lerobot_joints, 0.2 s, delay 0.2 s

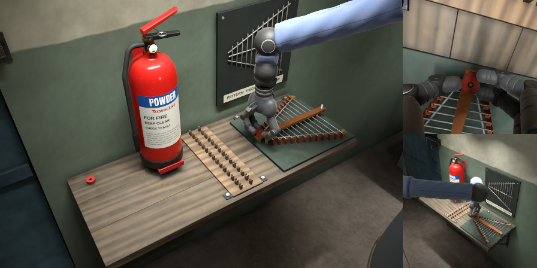R joints 55 86 -78 100 -68 -6 128, 522 -722 55, 0 0 -100, 90 -43 0, 20, tips 0 -23 158, 15 19 159, -15 20 159. Torso joints 732. Base. Camera 289 333 925, 31 -71 -63, -92 -39 -2
{"j1.pos": 55.1, "j2.pos": 86.2, "j3.pos": -78.0, "j4.pos": 100.3, "j5.pos": -67.9, "j6.pos": -6.5, "j7.pos": 128.3, "grip.pos": 13, "thumb_x.pos": 0.0, "thumb_y.pos": -23.2, "thumb_z.pos": 158.4, "index_x.pos": 15.2, "index_y.pos": 19.0, "index_z.pos": 159.2, "middle_x.pos": -15.2, "middle_y.pos": 19.9, "middle_z.pos": 159.2, "t1.pos": 732.3, "forward.pos": 0.0, "left.pos": 0.0, "turn_left.pos": 0.0}

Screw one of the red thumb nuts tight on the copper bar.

{"j1.pos": 53.7, "j2.pos": 86.3, "j3.pos": -76.6, "j4.pos": 100.2, "j5.pos": -67.7, "j6.pos": -6.5, "j7.pos": 154.6, "grip.pos": 18, "thumb_x.pos": 0.0, "thumb_y.pos": -27.5, "thumb_z.pos": 158.6, "index_x.pos": 15.2, "index_y.pos": 23.4, "index_z.pos": 159.3, "middle_x.pos": -15.2, "middle_y.pos": 24.4, "middle_z.pos": 159.3, "t1.pos": 732.3, "forward.pos": 0.0, "left.pos": 0.0, "turn_left.pos": 0.0}
